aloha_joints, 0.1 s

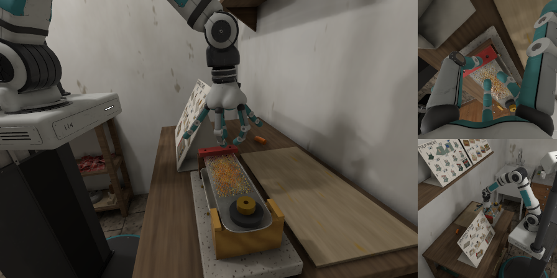R joints 0 25 111 2 42 73, 563 7 157, 3 2 -100, 27 -96 -1, 41, tips 0 -28 146, 110 -35 132, 16 23 146, -17 24 146, -108 -35 133. Torso joints 701. Base. Camera 560 -467 361, -9 91 -40, 100 8 -6
[-0.003, 0.435, 1.935, 0.026, 0.738, 1.281, 0.26, 0.000, -0.028, 0.146, 0.110, -0.035, 0.132, 0.016, 0.023, 0.146, -0.017, 0.024, 0.146, -0.108, -0.035, 0.133, 0.701, 0.000, 0.000, 0.000]

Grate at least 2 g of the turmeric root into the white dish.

[-0.022, 0.400, 1.908, 0.019, 0.672, 1.151, 0.23, 0.000, -0.025, 0.145, 0.113, -0.036, 0.129, 0.015, 0.021, 0.145, -0.015, 0.021, 0.145, -0.112, -0.036, 0.129, 0.701, 0.000, 0.000, 0.000]
